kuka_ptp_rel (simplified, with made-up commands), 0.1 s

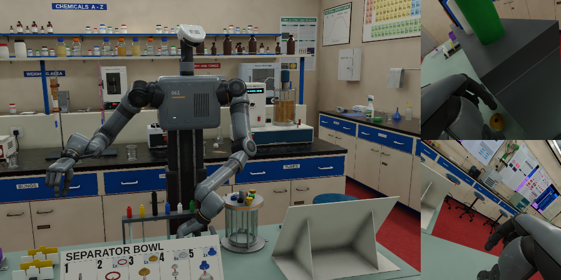R joints -29 37 15 120 12 -44 36, 449 -529 297, 31 -14 -94, 85 -39 34, 19, tips 17 22 123, 26 71 125, 6 43 75, -13 40 67. L joints 28 7 -51 63 63 -59 -60, 431 -75 27, -12 1 -99, 11 99 0, 22, tips 17 -20 124, 26 -73 125, 6 -44 75, -13 -40 67. Torso joints 828. Base. Camera 1777 -259 730, -96 20 -20, 21 98 -2

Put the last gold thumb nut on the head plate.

L: PTP_REL {A1 0.15, A2 -0.27, A3 0.00, A4 -0.78, A5 0.22, A6 0.26, A7 -0.49}
L: GRIP(22.0)
